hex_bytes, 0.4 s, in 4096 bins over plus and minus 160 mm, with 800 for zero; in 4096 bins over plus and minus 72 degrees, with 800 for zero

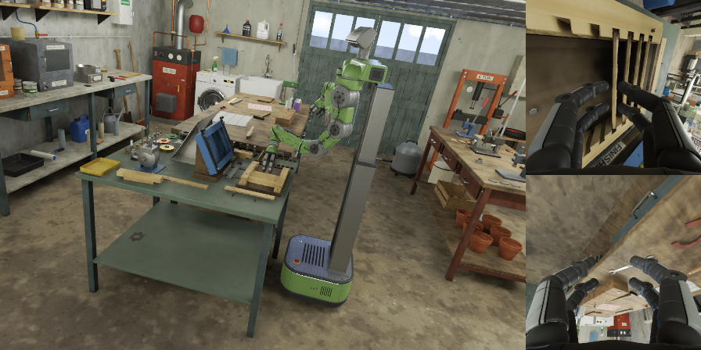R 480 579 2634, -20 91 38, -89 0 -47, 48, tips 18 -32 147, 18 32 146, -18 32 146, -18 -32 146. L 134 776 1904, -15 74 -66, -17 -67 -72, 12, tips 18 14 147, 18 -14 146, -18 -14 147, -18 14 147. Base. Camera 833, 6 39 92, 99 -14 0

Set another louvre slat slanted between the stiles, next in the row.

8008008008008008009D58008008008008008008008008008008008007C955947F8E271DA44E788008008008008008008007F27FF800800800800800800
